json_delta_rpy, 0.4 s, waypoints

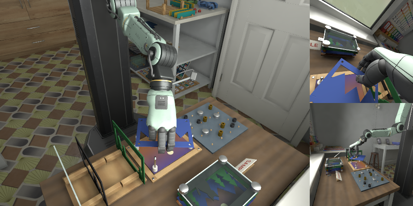R 598 -119 821, 2 -3 -100, 80 -60 3, 16, tips 19 38 148, 31 73 150, 8 74 150, -13 51 67. Base. Camera 929 -388 1304, -65 45 -61, 57 82 1

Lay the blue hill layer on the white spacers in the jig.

{"arm": {"position": {"x": 9.6, "y": 23.6, "z": -0.1}, "rotation": {"roll": 0.6, "pitch": -0.3, "yaw": 27.0}, "grip": 0.02, "thumb": {"thumb_x": 2.5, "thumb_y": 22.4, "thumb_z": -7.2}, "index": {"index_x": -2.4, "index_y": -10.4, "index_z": -3.2}, "middle": {"middle_x": -0.6, "middle_y": -9.7, "middle_z": -4.0}, "ring": {"ring_x": 0.0, "ring_y": -0.4, "ring_z": 0.2}}, "base": {"forward": 0.1, "left": 0.0, "turn_left": 0.0}}
